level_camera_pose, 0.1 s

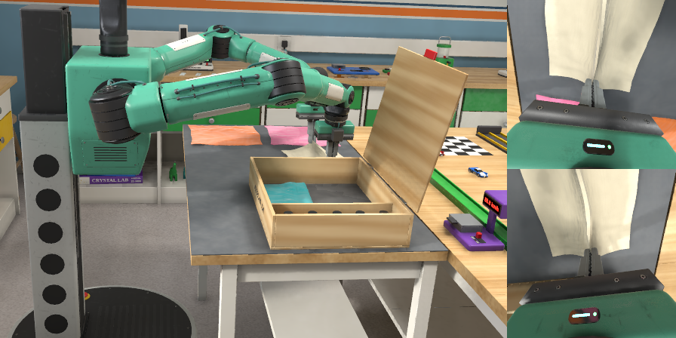R 264 578 1791, -1 100 10, 99 0 17, 2. L 227 579 2008, 2 100 -9, -98 0 -18, 2. Base. Camera 628, 2 33 94, 100 -5 0
R566645698499600510599500517002 L557645752502600491402500482002 B500500500

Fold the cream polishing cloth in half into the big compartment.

R566640698500600509598499517000 L557640752503600492402502482000
